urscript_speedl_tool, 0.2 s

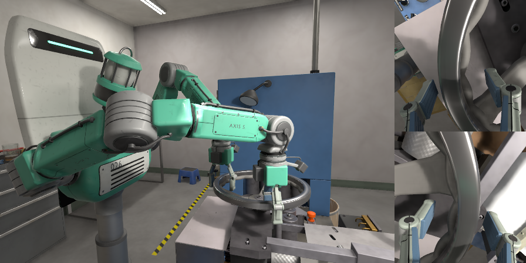R 184 295 568, 0 100 0, -1 0 -100, 64. L 74 293 765, 0 100 0, 85 0 -52, 64. Base. Camera 1444, 0 13 99, 100 4 0

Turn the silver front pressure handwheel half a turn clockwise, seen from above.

speedl(in_tool([-0.003, -0.003, 0.000, 0.00, 0.00, 0.00]), a=5) # right
rq_move(201) # right
speedl(in_tool([0.000, 0.000, 0.000, 0.01, -0.01, 0.00]), a=5) # left
rq_move(203) # left
set_base([0.000, 0.000, 0.00])
